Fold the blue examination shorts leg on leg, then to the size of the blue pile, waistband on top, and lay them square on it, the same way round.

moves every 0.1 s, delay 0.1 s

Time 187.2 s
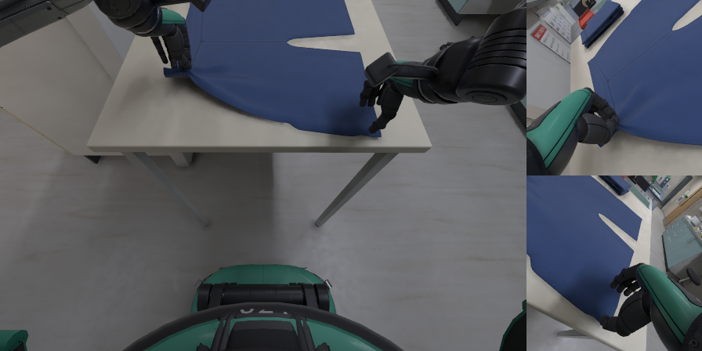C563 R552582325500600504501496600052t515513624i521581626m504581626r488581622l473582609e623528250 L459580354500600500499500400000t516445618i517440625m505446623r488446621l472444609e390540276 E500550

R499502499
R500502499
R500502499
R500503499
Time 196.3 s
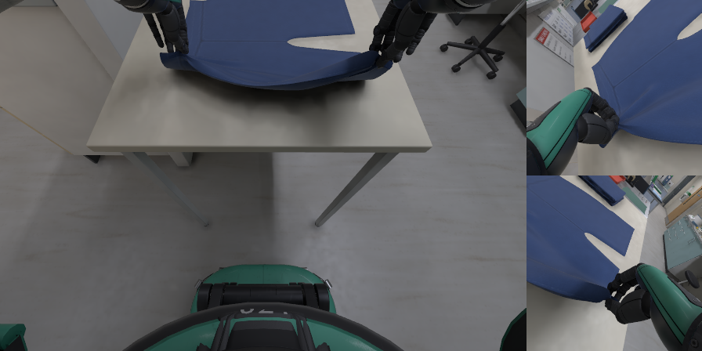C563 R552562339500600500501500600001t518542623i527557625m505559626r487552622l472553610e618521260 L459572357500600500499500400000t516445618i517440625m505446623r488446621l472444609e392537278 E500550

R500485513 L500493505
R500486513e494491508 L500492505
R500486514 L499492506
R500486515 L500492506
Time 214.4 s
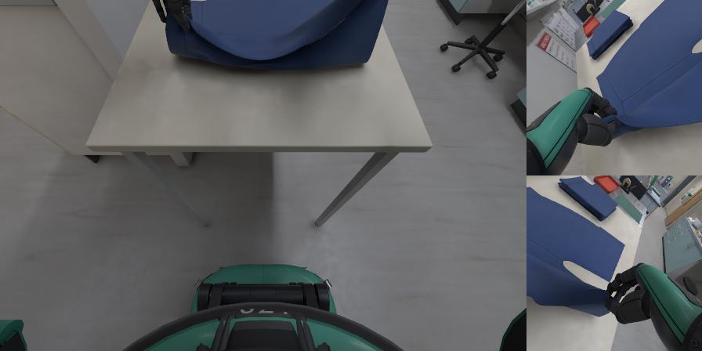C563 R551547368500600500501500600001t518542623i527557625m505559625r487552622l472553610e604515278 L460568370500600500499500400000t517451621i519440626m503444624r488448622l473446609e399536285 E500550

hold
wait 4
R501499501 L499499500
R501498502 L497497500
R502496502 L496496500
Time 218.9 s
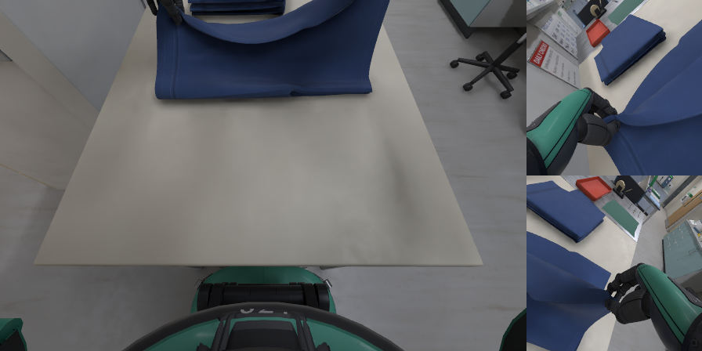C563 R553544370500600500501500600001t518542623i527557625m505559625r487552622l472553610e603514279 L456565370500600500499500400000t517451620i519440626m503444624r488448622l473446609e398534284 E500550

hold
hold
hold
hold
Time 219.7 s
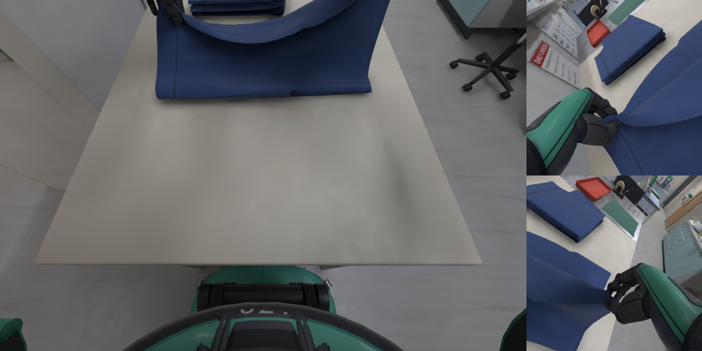C563 R553544370500600500501500600001t518542623i527557625m505559625r487552622l472553610e603514279 L456565371500600500499500400000t517451620i519440626m503444624r488448622l473446609e398534284 E500550

R500508513 L499503504497500500500
R500510516 L499505506497500500500
R500511516 L499505506497500500500
R500511515 L499504505497500500500
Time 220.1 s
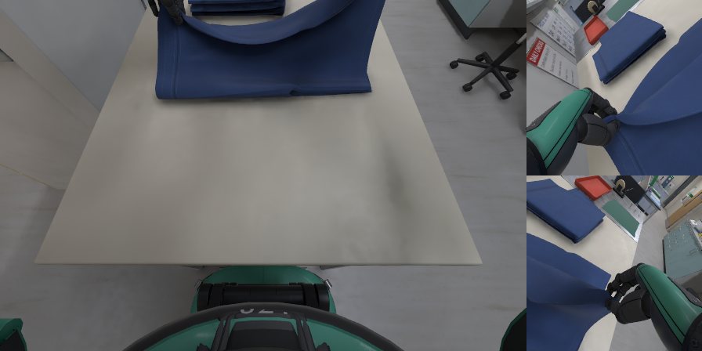C563 R553548375500600499501501600001t518542623i527557625m505559625r487552622l472553610e600515281 L456567372500600496499496400000t517451620i519440626m503444624r488448622l473446609e400535285 E500550

R500510515 L499504504497500500500
R501510514 L499504505497500500500
R501511514 L499505505497500500500
R500511514 L499504504497500500500t504471482
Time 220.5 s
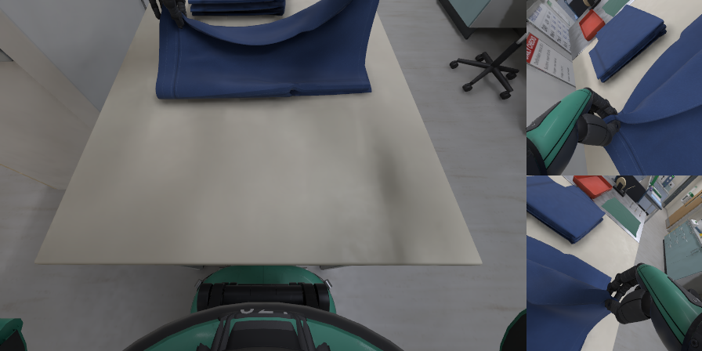C563 R553552382500600499501501600001t518542623i527557625m505559625r487552622l472553610e597517285 L456569374500600492499492400000t517451620i519440626m503444624r488448622l473446609e402535287 E500550

R500512513 L499505504497500500500
R500511512 L499505504497500500500
R501511512 L499505504498500500500
R500511512 L499504504498500500500
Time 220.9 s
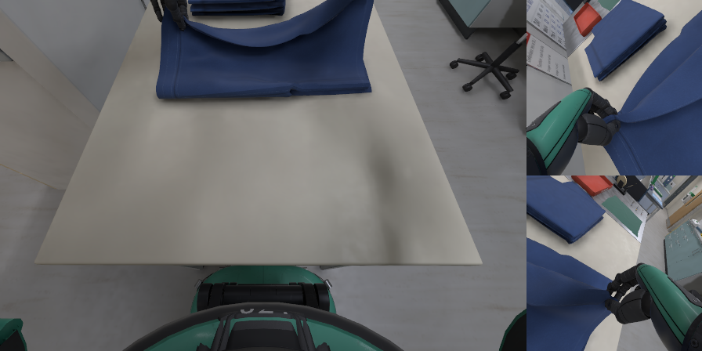C563 R554557387500600499501501600001t518542623i527557625m505559625r487552622l472553610e593520288 L456571376500599487499487401000t517451621i519440626m503444624r488448622l473446609e405535289 E500550

R500511511 L499505504497500500500
R500512510 L499505503497500500500
R501512510e492502505 L499505503498500500500
R501512510 L499505503498500500500
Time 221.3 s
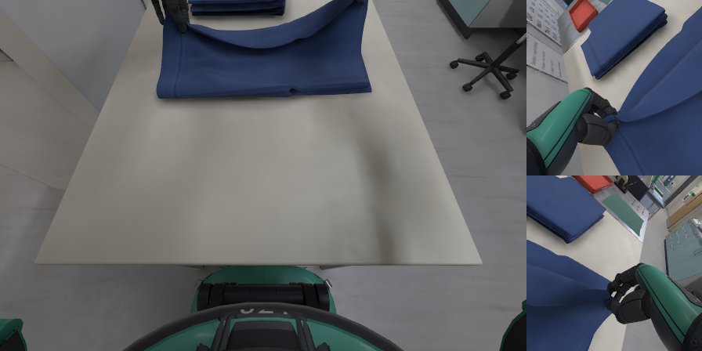C563 R554563392500600499501501600001t518542623i527557625m505559625r487552622l472553610e589522290 L455573377500599483499483401000t517451621i519440626m503444624r488448622l473446609e407535290 E500550

R500511510 L499505503498500500500
R501513509 L499505503498500500500
R500513509 L499505503497500500500
R501513508 L499505503
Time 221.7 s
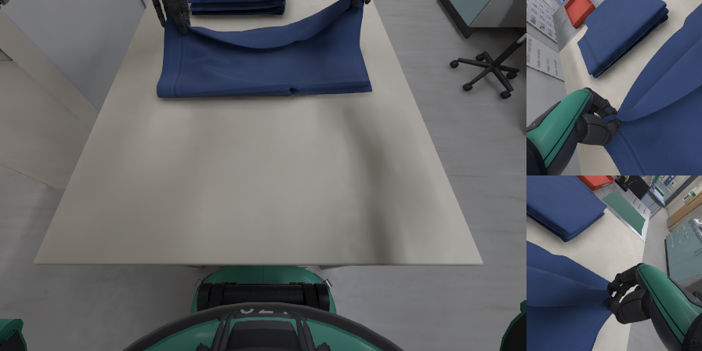C563 R554568396500600499501501600001t518542623i527557625m505559625r487552622l472553610e585523292 L455576378500598480499480402000t517451621i519440626m503444624r488448622l473446609e409536291 E500550

R500512509 L500505502498500500500
R501513508 L499506502498500501500
R500514507 L499506502498499500500
R501513507 L499505502498500500500
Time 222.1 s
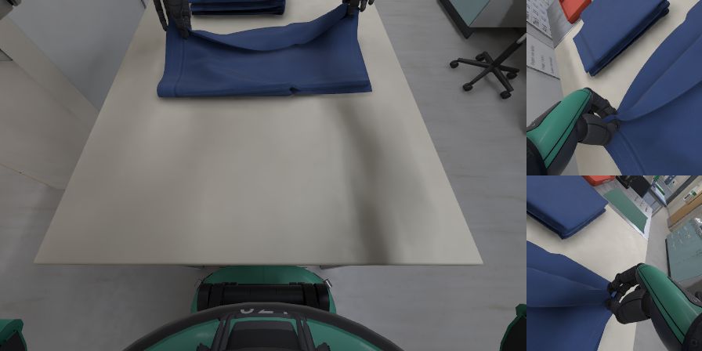C563 R554574399500600499501501600001t518542623i527557625m505559625r487552622l472553610e581526295 L455578379500597476499476403000t517451621i519440626m503444624r488448622l473446609e412536293 E500550

R500513507 L499505502498500500500
R501513507 L499506502498500500500
R500513506 L499506502498500500500
R500509503
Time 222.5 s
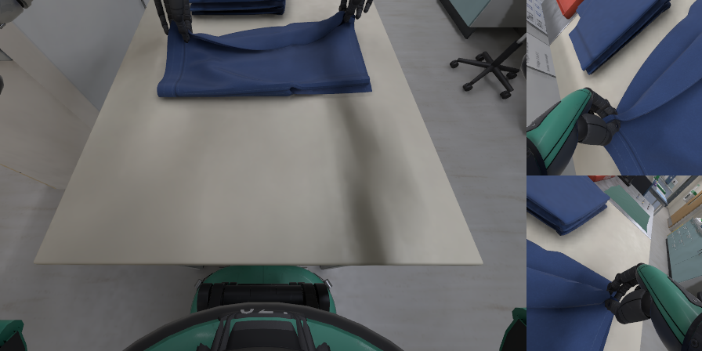C563 R555579402500600499501501600001t518542623i527557625m505559625r487552622l472553610e577530296 L454581380500596473499473404000t517451621i519440626m503444624r488448622l473446609e414537294 E500550

R500502501
R501499500
hold
hold
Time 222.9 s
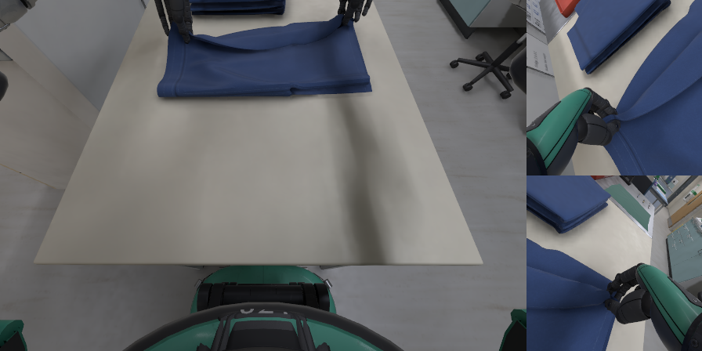C563 R555581403500600500501500600001t518542623i527557625m505559625r487552622l472553610e575531297 L454581381500596473499473404000t517451621i519440626m503444624r488448622l473446609e415537294 E500550

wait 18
R500500500501500500500t502534480i493480491m500487494 L500500500501500500500t504473483i500525489
Rt500522490i494487495m499492497r500502500l500503500 L500500500502500500500t502486492i501518493m501506497r500497500l500497501
R500499500501500500500t498501499i495498499m499500499r500508500l499508500 L500500501503500500500t499507501i500505498m501498500r500492500l499492501
R499498500502499500500t497493502i497501500m500501500l500505500 L500499501503500500500t496514503i498502499m500496501r500493500l500493500
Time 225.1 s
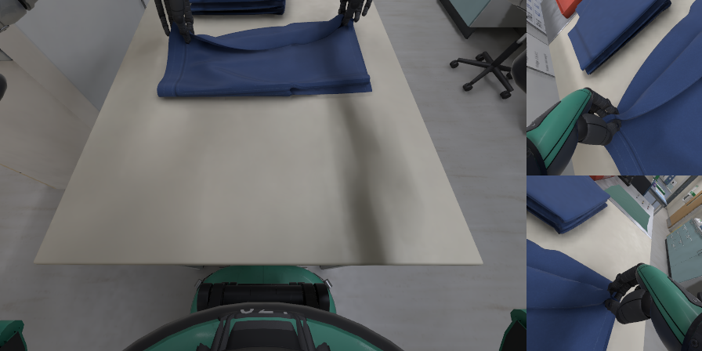C563 R555581403500600500501500600001t518541623i524558625m504558625r487552622l472554610e576531297 L454582381500597474499474403000t519451621i523440626m504446624r488448622l473446609e414537294 E500550

R500499501t498486501i498507500m500507500r500511500l500511500 L500499501503500500500t496521504i499496499m500489502r500491500l501493500
R500500501502500500500t498491501i499503500m500503500r500503500l501504500 L500499501503500500500t497516504i500498500m500494502r500497500l500497500
R499499501502500500500t499489500i499508500m500506500r500506500l500507500 L500500502503500500500t499512501i500493500m500492500r500493500l500493500
R500499502503500500500t500498500i500502500m500501500r500502500l500503500 L500500502503500500500t500502500i500498500m500499500r500497500l499496500
